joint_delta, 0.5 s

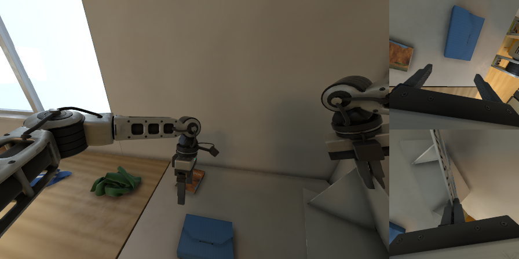R joints 126 41 -122 92 -77 110 62, 434 -323 301, -19 -46 -87, -32 -81 50, 3. L joints 97 26 -103 83 -70 90 -34, 448 113 166, -26 0 -97, -97 -2 26, 100. Torso joints 425. Base. Camera 131 18 532, 89 18 -41, 20 -98 0

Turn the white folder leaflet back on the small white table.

R504491488490653525805497 L500500500501500499500500 B500500500
